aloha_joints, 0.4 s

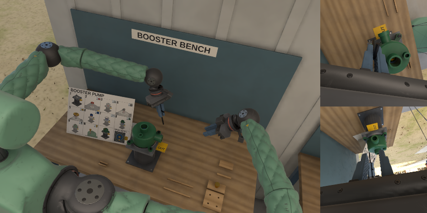R joints 84 87 -87 108 -48 73 -76, 630 -493 1121, 1 71 -71, -100 1 0, 24. L joints 95 10 -96 95 103 -69 -42, 684 -251 1090, -12 -28 -95, -83 55 -5, 6. Torso joints 755. Base. Camera -151 -510 1997, 68 22 -70, 34 -94 4
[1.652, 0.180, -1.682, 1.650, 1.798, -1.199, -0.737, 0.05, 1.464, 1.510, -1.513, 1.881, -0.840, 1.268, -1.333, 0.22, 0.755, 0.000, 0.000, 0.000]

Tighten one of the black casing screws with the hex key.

[1.668, 0.073, -1.795, 1.492, 1.866, -1.362, -0.328, 0.00, 1.467, 1.509, -1.521, 1.880, -0.843, 1.264, -1.335, 0.22, 0.759, 0.000, 0.000, 0.000]
